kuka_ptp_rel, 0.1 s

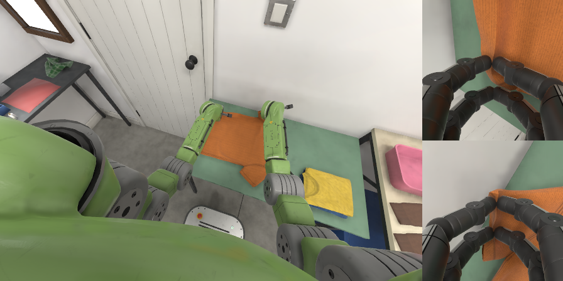R joints -13 12 35 51 142 67 -28, 733 -123 894, 69 -13 -72, -67 -49 -55, 0, tips 18 -3 147, 18 12 147, -18 8 147, -18 -5 147. L joints -5 2 34 58 13 -63 23, 684 163 829, 64 0 -77, -77 0 -64, 0, tips 18 7 146, 18 -8 148, -18 -3 146, -18 6 146. Torso joints 736. Base. Camera 97 20 1565, 46 15 -87, 30 -95 0

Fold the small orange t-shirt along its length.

R: PTP_REL {A1 -1.15, A2 -0.69, A3 0.54, A4 0.64, A5 -3.36, A6 2.23, A7 2.49}
L: PTP_REL {A1 0.00, A2 -0.41, A3 0.25, A4 0.39, A5 0.11, A6 -0.29, A7 0.07}
